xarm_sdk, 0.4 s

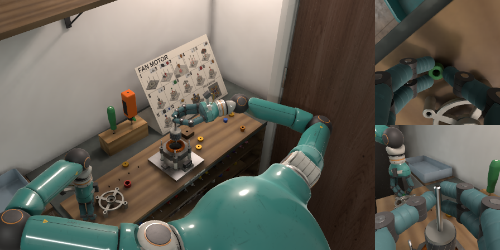R 507 -97 218, 30 95 -7, 95 -30 -1, 2, tips 0 -9 145, 12 10 146, -12 10 146. L 455 283 29, -4 2 -100, 87 -49 -4, 9, tips 0 14 145, 12 -11 146, -12 -12 146. Base. Camera -371 440 1046, 64 -42 -64, -56 -83 -1
right.set_servo_cartesian([506.9, -96.7, 218.0, -174.9, -85.8, 67.2])
right.set_gripper_position(11)
right.move_thumb(0.0, -8.8, 144.9)
right.move_index(11.5, 9.7, 146.5)
right.move_middle(-11.5, 10.1, 146.1)
left.set_servo_cartesian([454.5, 283.1, 28.6, -177.6, -0.1, 60.8])
left.set_gripper_position(59)
left.move_thumb(0.0, 14.3, 144.7)
left.move_index(11.5, -11.4, 146.1)
left.move_middle(-11.5, -11.6, 146.1)
base.move(0.0, 0.0, 0.0)

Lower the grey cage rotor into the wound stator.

right.set_servo_cartesian([505.6, -95.6, 199.7, -176.8, -85.9, 69.1])
right.set_gripper_position(0)
right.move_thumb(0.0, 12.8, 132.4)
right.move_index(11.5, -8.3, 137.5)
right.move_middle(-11.5, -7.0, 138.1)
left.set_servo_cartesian([453.6, 283.9, 27.5, -177.3, -0.1, 60.8])
left.set_gripper_position(0)
left.move_thumb(0.0, 9.8, 143.3)
left.move_index(11.5, -7.8, 144.7)
left.move_middle(-11.5, -8.8, 145.1)
